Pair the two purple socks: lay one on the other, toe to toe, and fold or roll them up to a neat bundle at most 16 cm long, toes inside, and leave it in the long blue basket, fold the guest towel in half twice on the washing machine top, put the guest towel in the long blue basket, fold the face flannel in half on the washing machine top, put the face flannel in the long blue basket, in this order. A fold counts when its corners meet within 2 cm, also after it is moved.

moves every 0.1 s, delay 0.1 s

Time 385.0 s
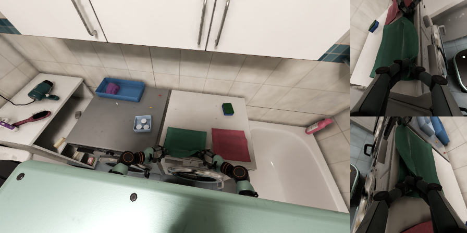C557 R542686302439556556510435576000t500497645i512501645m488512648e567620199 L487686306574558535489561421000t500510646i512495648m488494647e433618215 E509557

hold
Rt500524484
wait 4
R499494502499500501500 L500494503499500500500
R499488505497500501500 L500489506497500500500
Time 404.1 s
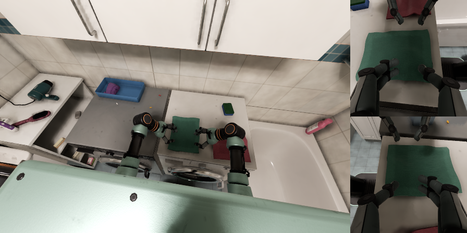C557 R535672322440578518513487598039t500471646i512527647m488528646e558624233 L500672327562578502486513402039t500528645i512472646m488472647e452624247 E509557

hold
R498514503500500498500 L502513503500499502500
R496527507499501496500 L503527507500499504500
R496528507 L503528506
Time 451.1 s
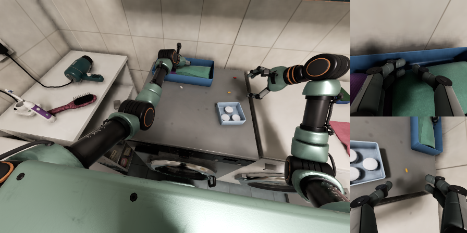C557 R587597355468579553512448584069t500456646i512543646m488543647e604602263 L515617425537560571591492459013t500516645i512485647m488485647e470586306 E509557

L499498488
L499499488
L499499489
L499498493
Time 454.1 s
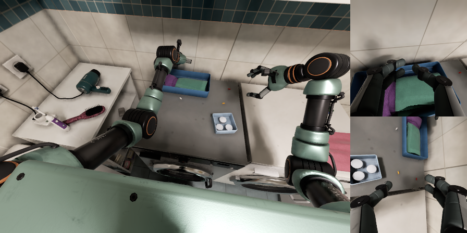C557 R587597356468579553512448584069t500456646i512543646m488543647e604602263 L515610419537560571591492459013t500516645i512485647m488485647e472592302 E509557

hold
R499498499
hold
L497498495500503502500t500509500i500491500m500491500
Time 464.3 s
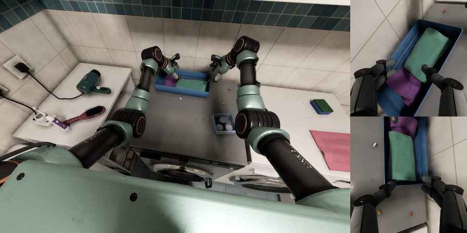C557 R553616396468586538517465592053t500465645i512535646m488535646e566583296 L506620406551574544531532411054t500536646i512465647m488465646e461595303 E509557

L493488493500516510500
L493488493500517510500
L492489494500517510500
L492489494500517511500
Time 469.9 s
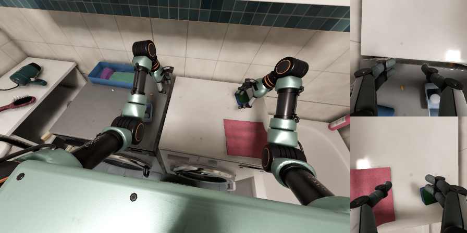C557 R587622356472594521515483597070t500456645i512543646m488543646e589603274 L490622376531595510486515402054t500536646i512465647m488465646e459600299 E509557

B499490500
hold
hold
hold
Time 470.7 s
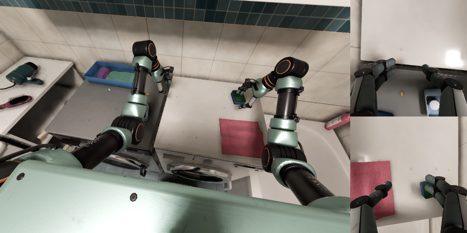C557 R587622356472594521515483597070t500456645i512543646m488543646e590603274 L490622376531594510486515402054t500536646i512465647m488465646e460600299 E509557

hold
R499511483498500502500
R499523467497499504500
R499529459496499505500
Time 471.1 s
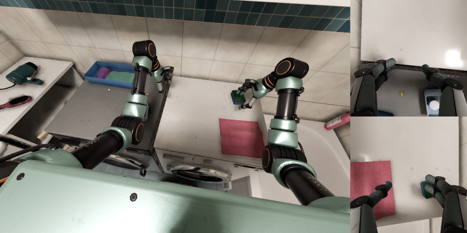C557 R587624354471594520515484598070t500456645i512543646m488543646e591604271 L490622376531594510486515402054t500536646i512465647m488465646e460600299 E509557

R499528459496499505500
R499529459496499505500
R499528463496499505500
R499526472497499504500
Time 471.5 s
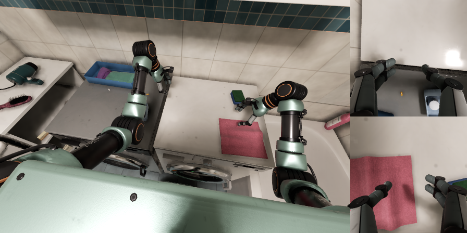C557 R586637336464592514514491599070t500456645i512543646m488543646e597611254 L490622376531594510486515402054t500536646i512465647m488465646e459600299 E509557

R499524482
R499519492499500501500
R496515499
R485507511
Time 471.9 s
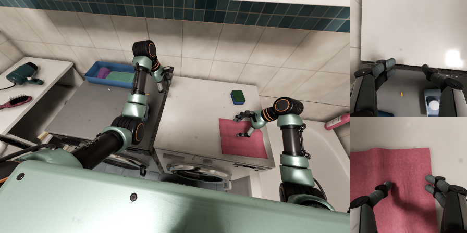C557 R586647328460591511514494599070t500456645i512543646m488543646e599613245 L490622377531595510486515402054t500536646i512465647m488465646e459600299 E509557

R472502521500501500500
R465501527
R463501528t500501501m500501501
R463501529500501500500
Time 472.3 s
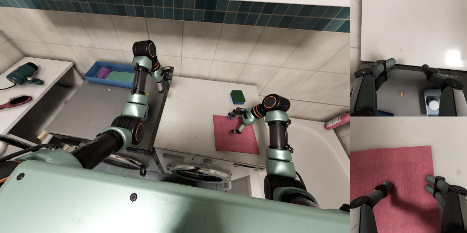C557 R577649336460591511515494599070t500455645i512543646m488542646e589616253 L490622377531595510486515402054t500536646i512465647m488465646e460600300 E509557

R464501528
R465502527500501499500m500501501
R464502527500502499500
R464502527m500501501
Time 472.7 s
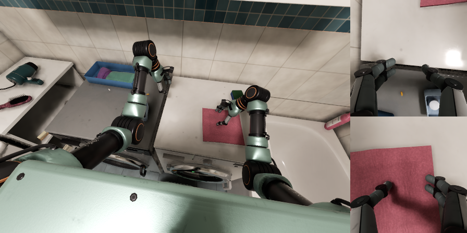C557 R563649348461591512516494599070t500456646i512543646m488543646e574614264 L490622377531594510486515402054t500536646i512465647m488465646e460600299 E509557

R463502528
R464502528500501500500
R464502528t500501500m500501500
R464502527500501500500
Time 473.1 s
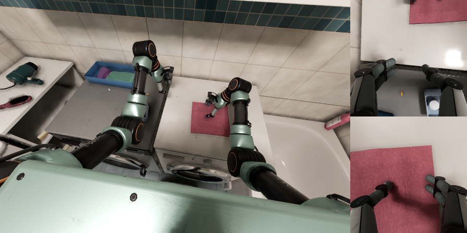C557 R548649360461591513518494598070t500456646i512543646m488543647e562609274 L490622377531594510486515402054t500536646i512465647m488465646e460600299 E509557

R465502527500501500500
R464502527500502500500
R465502526
R467502524
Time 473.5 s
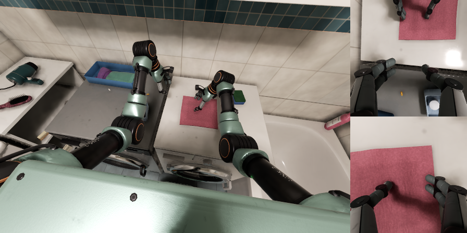C557 R533649371461591513519494598070t500456646i512543646m488543646e554600284 L490622377531594510486515402054t500536646i512465647m488465646e460600299 E509557

R471502522500501500500
R478496516
R489483507
R505473498501500500500t500505500i500495500m500495500 L500501499
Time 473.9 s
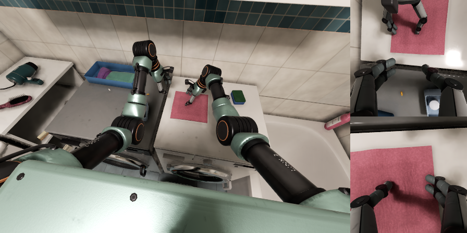C557 R521648381462591513520494598070t500456646i512543646m488544647e551586294 L490622376531594510486515402054t500536646i512465647m488465646e460600299 E509557

R521471489502499498500m500495500 L499502498
R533477483502498496500t500505500i500495500m500495500 L498504497
R539481481502498496500t500504500i500495500m500495500 L498506497
R541484481502498496500i500497500m500497500 L498508498
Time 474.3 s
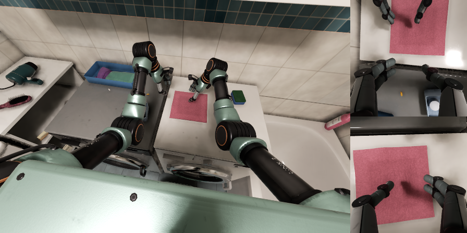C557 R529638378464592515519492598061t500461646i512539646m488540647e551592289 L490623376531594510486515402054t500536646i512465647m488465646e460600298 E509557

R542485481502498495500t500515497i500488499m500488499 L498508499
R541485481502498495500t500503499i500498500m500497500 L497507499
R541484481502498495500t500499500m500499500 L497507498
R534487484502498496500 L498506498
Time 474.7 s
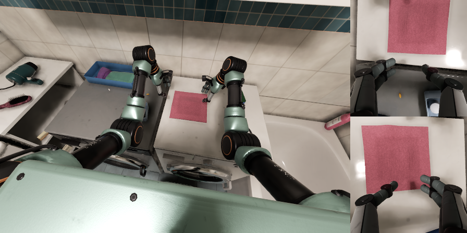C557 R546632370470594517516487598044t500470644i512531646m488532646e558600284 L489627376531594510486515402054t500536646i512465647m488465646e458602297 E509557

R518493491m500502500
hold
Ri500501500
hold
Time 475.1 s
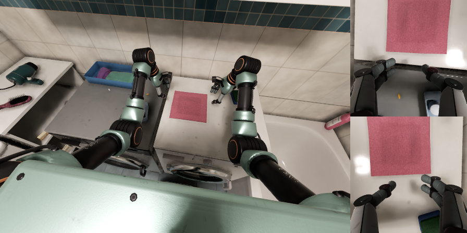C557 R555628366473594519513485598052t500465645i512534646m488534647e563602282 L488628376531595510486515402054t500536646i512465647m488465646e458603297 E509557

hold
R491512498497501498500 L513512495497499501500
R483526497494501496500 L525525491495499502500
R479533497492501495500 L530532490494500502500
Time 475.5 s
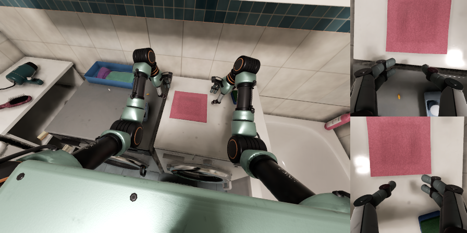C557 R554630366474595517514486598053t500464645i512535646m488535647e561602282 L490630375531595509486514402054t500536646i512465647m488465646e459602296 E509557

R480531497493501495500 L528531491495500502500
R485526497495501497500 L520526493497500502500
R491522497497501498500 L512522495498500501500
R496517498 L506518496
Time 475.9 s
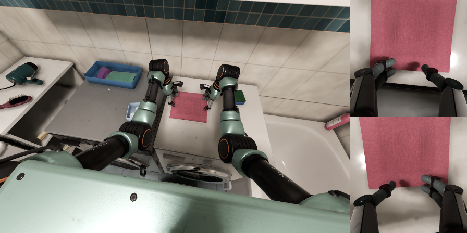C557 R546644365480598507514496599053t500464645i512535646m488535647e554601282 L501644372528596502486506401054t500536646i512465647m488465646e467602294 E509557

R499512499 L502512498
R500507499 L500507499
hold
hold
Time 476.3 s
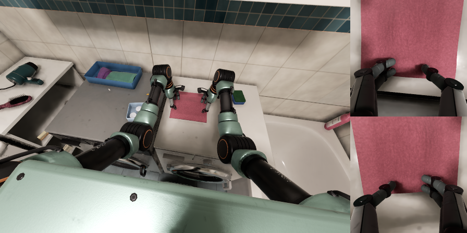C557 R545649365481598507515496599053t500464645i512535646m488534646e554601282 L503649372528596501486505401054t500536645i512465647m488465646e468602294 E509557

hold
Rt500508500i500492500m500492500 Lt500492500i500509500m500508501
Rt500512500i500488500m500488500 Lt500488500i500512500m500511501
Ri500488500 L499503499501500500500t500488500i500512500m500512500
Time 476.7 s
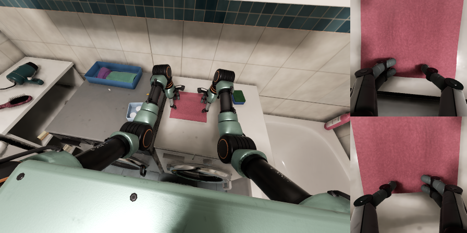C557 R545649366481598507515496599048t500467645i512532646m488533646e554601283 L503649372528596501486505401049t500534646i512468647m488466647e468602295 E509557

Rt500512500i500488500m500489500 Lt500488500i500513500m500513500
R500503499500500500500t500511500i500490500m500489500 Lt500489500i500511500m500513500
Rt500504500i500495500m500490500 L499503499501500500500t500495500i500506500m500511500
R500503498501500500500t500505500i500495500m500496500 Lt500495500i500504500m500506500
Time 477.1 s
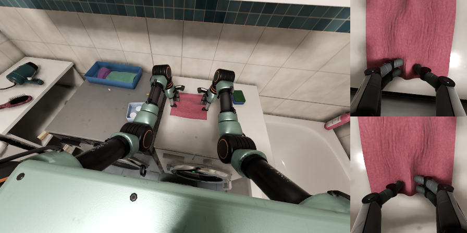C557 R545649366481598507515495599023t500480646i512519646m488521646e554601283 L503649372528596502486506401022t500520646i512482647m488479647e468602294 E509557

Rm500496500 Lt500499499i500502499m500502499
Rt500506498i500496499m500497499 L499503498500500500500t500489496i500509497m500508497
R501503498500500500500t500517493i500488496m500488496 L499503498501500500500t500480491i500516493m500515494
R501503499501500500500t500525488i500482492m500481493 Lt500478490i500518493m500518494
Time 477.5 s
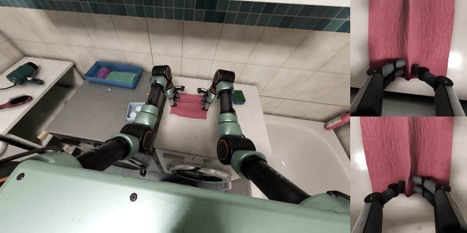C557 R545649366481598508515494599014t500484645i512515646m488516646e553602282 L503649372528596504486508401010t500514644i512488645m488484645e468603293 E509557

Rt500520490m500484494 L500501498501500500500t500485493i500512495m500512496
R500500498t500512495i500489496m500490497 L499501498t500490496i500508497m500508498
R500500497t500507498i500493498m500494499 L499501498t500494498i500506499m500504499
Rt500504499i500495499m500497500 Lt500497500i500503500m500502500
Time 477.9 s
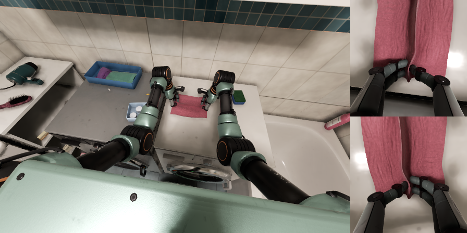C557 R545649365481598510515493599001t500492642i512510644m488510644e553603281 L503649372528596505486510401001t500509642i512491644m488489644e468604292 E509557

Rt500506498i500494498m500495499 Lt500495498i500505499m500503499
Rt500514493i500486495m500488496 Lt500486493i500512495m500511496
Rt500520489i500482492m500483493 Lt500479488i500518492m500517493
Rt500520488m500483492 Lt500479488
Rt500520488i500482491m500483492 Li500518492
Rt500520488 Lt500479488
hold
L499501498
R500499498 L499499498m500517492
R501494498501500501500 L499494498500500498500
R502481498502500507500 L498481499499500495500
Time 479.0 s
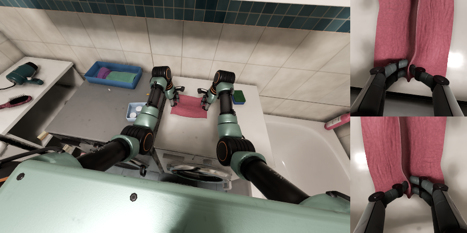C557 R545649365481598510515493599000t500493642i512510645m488510644e553603281 L503649372528596505486509401001t500508643i512492645m488490645e468604292 E509557

R502467497502500512500 L497468499498500491500
R502460495502500515500 L496460496497500489500
R501459490502501516500 L495460490496500488500
R499466476502501516500 L493467477497499487500
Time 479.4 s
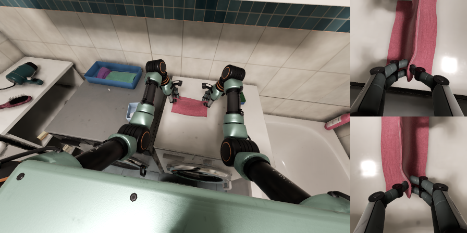C557 R545638364467594512516493598000t500493642i512510645m488509644e558604280 L502638371539592503487509401001t500508643i512492645m488490645e464604293 E509557

R496475462502501516500 L490475464497499487500
R493485451502502514500 L488485452498499488500
R491492445502502512500i500481491 L487493447498499489500i500519491
R491496444502502510500 L487497446498499490500
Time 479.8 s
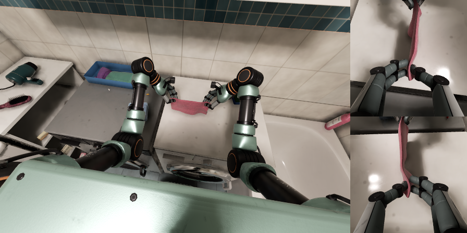C557 R543627350448584516520494598000t500493642i512510645m488509644e563612269 L500627357555584501490508401000t500508643i512491645m488490644e457611285 E509557

R491497444501501510500 L487498445498499490500
R491497445499501509500 L487498446497500492500
R491497445498500507500 L487498446496501494500i500519490
R491497446497500506500 L488497447495502495500
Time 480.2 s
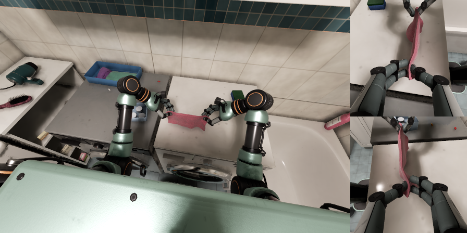C557 R539626328438576519524495597000t500493642i512510646m488509644e565622249 L495626335566576500493506400000t500508643i512491646m488490644e447621267 E509557

R490497445497499506500 L488498446495502495500
R491498447496499505500 L488499448494501496500
R491501448495499505500 L488501449494501497500
R492504450494499504500 L489504451493502499500
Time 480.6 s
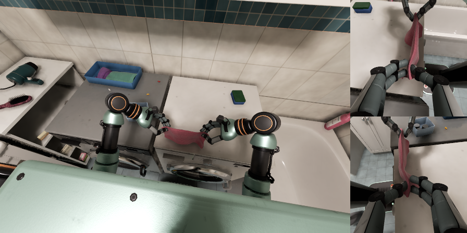C557 R535625306432572516524501597000t500493642i512510646m488509644e567625229 L491625314570571494491500400000t500508643i512491646m488490644e434624250 E509557

R493507453493499503500 L490507454492502500500
R493510455492499503500 L491511456491501500500
R493514458491499502500 L491515458491501501500
R495521468492499501500 L493521468492501502500
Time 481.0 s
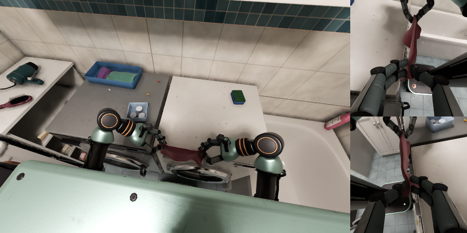C557 R531628286429570509523511597000t500493642i512510646m488509644e567623210 L488628294571569486490490401000t500508643i512491646m488490644e423621234 E509557

R498527483495498500500 L496527483495501503500
R502528502497498499500 L500528503
R505524518499499498500 L503524519500502502500
R507515531500499497500 L504516531501502502500
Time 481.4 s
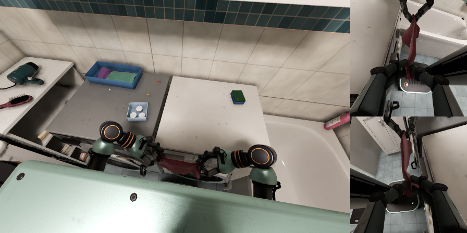C557 R530638279429570502522519596000t500493642i512510646m488509644e563621203 L486638287569570480489482402000t500508643i512491646m488491644e426620226 E509557

R508506537501499497500 L505507537502501502500
R508503539501499498500 L506503540502500502500
R509502540501499498500 L507502540502500502500
R509502538 L506503538
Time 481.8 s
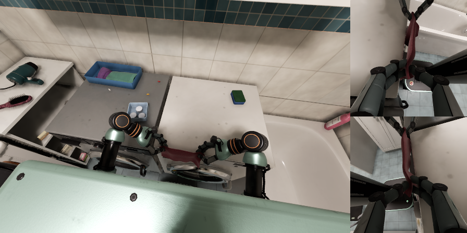C557 R532643293431573502521518596000t500493642i512510646m488509644e562624217 L489643301566572480488484402000t500508643i512491646m488491644e435624238 E509557

R508503536500499499500 L506504537500501501500
R508504535499500499500 L505504536
R507505534498500499500 L505505534499500501500
R507505533497499499500 L505505533498500501500
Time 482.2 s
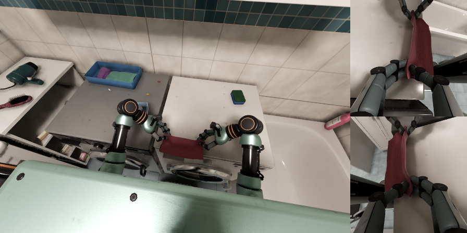C557 R535645309432574500520518596000t500493642i512510646m488509644e564625233 L492645316565573479487484402000t500508643i512491646m488490644e441624253 E509557

R507504531497499499500 L504505531498500502500
R505502519 L502503519499500501500
L500500506
R501498499
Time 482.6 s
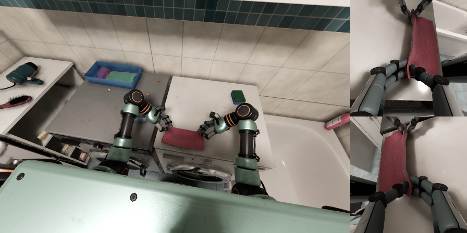C557 R537647320433574496519522596000t500493642i512510646m488509644e565622245 L494647328564573476487480403000t500508643i512491646m488491644e445622264 E509557

Lm500516493
hold
Rt500520489 Li500519490
Rt500512494i500488494m500490496 Lt500487493i500512494m500510496
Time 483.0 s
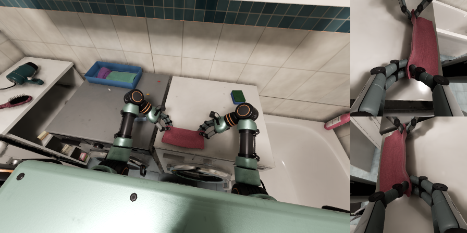C557 R537647321433574497520521596000t500493642i512510646m488509644e565622246 L494647328564573477487481403000t500508643i512491646m488491644e445622265 E509557

R501499499501501501500t500497500i500501498m500503500 L499500500500499500500t500502500i500498499m500497501
Rt500486503i500511501m500512502 L498500499500499499500t500513502i500488500m500489502
R502497499501501501500t500489503i500507501m500508502 L498497499501499499500t500510503i500492501m500492503
R501486502502501502500t500482503i500514501m500515502 L500486502502499498500t500518503i500485501m500485502
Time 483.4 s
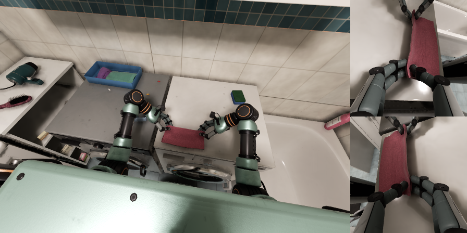C557 R537647321433574498520521596006t500489643i512512645m488512645e565623245 L493647328565573477488481403006t500512643i512488646m488488645e444622265 E509557

R501475503503502502500t500487501i500512500m500512501 L501475503502498498500t500513501i500488501m500488501
R499470499507501500500m500509500 L501470499506499498500t500509500
R497472492512500498500i500505500 L500472492511501498500
R494480486514499496500t500499500 L500480485514502499500
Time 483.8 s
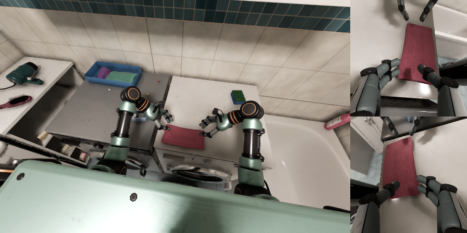C557 R537639321432573503522516596037t500472646i512526646m488527647e567622245 L494639329567572482489486402037t500528646i512474647m488474647e443622265 E509557

R493487483515498495500 L500488481516502500500
R493491482516498495500 L500491480516502500500
R495493483515499495500 L500492483515502501500
R497496490509499497500 L500495490509501501500
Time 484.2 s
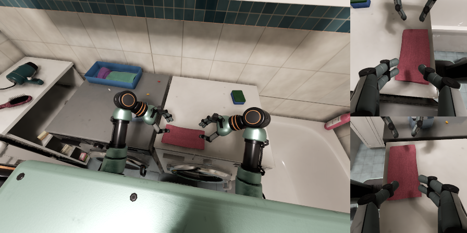C557 R535632316436575519520492598040t500471646i512528647m488528646e561624235 L494632323567574497487508401040t500529646i512472647m488472647e443624254 E509557

R499498496 L500498496
R500500500500500500500
hold
hold
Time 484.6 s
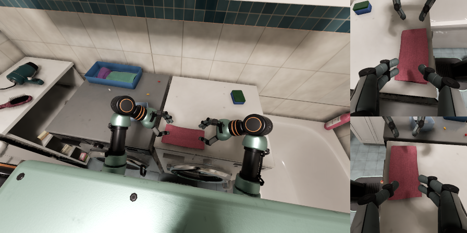C557 R534631314438575525519484597040t500471646i512528647m488528646e558625230 L494631321566575503486516402040t500529646i512472647m488472647e444625250 E509557

hold
hold
R499516497499499499500 L500517497499501501500
R499532496497498498500 L500533496498502503500
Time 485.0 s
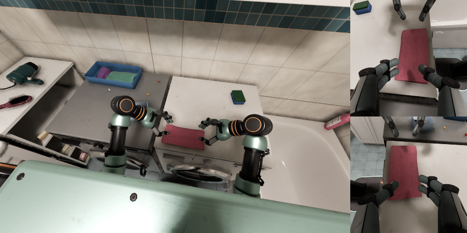C557 R534631313438575525519484597040t500471646i512528647m488528646e558625230 L494631321566575502486516402040t500529646i512472647m488472647e444625250 E509557

R499533496 L500533496
R500525498499500499500 L500525498500501501500
R501519499500500499500 L499519498
R500515498 L499515497
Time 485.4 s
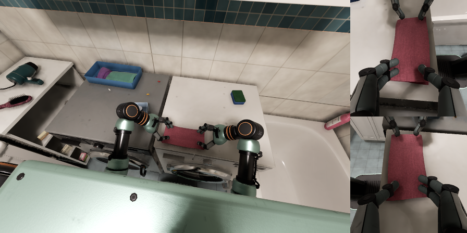C557 R534644312439577521517487598040t500471646i512528647m488528646e556625226 L493644320564577499483514402040t500529646i512472647m488472647e445625245 E509557

R498509490 L498509491
R497503482 L497503482
R496502477 L496502477
R496502476t500497500 L496502476m500502500
